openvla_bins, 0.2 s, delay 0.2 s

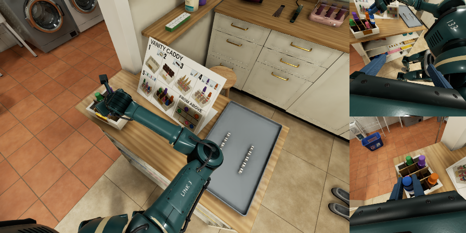R -283 -62 667, -56 -11 82, 68 -62 38, 24. L -602 167 327, 81 21 55, 24 74 -63, 110. Base. Camera 1542, -1 -54 -84

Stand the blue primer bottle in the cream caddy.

128 132 136 127 127 129 0 128 128 128 128 128 128 255 128 128 128
